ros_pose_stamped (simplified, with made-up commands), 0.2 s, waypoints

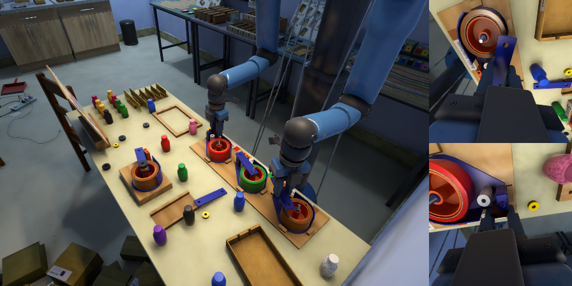R 309 -185 41, 0 0 -100, 0 -100 0, 27. L 383 225 105, 0 0 -100, 89 -46 0, 27. Base. Camera 828 456 694, -47 -59 -66, -78 62 0
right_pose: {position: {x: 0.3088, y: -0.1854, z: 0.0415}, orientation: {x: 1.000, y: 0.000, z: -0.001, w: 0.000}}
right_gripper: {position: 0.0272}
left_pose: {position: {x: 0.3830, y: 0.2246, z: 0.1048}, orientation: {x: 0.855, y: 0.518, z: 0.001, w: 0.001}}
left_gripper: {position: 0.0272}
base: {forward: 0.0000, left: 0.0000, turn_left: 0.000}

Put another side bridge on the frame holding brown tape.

right_pose: {position: {x: 0.3091, y: -0.1855, z: 0.0411}, orientation: {x: 1.000, y: 0.001, z: -0.001, w: 0.001}}
right_gripper: {position: 0.0005}
left_pose: {position: {x: 0.3591, y: 0.2316, z: 0.1016}, orientation: {x: 0.814, y: 0.580, z: 0.001, w: 0.001}}
left_gripper: {position: 0.0007}
base: {forward: 0.0001, left: 0.0000, turn_left: 0.000}
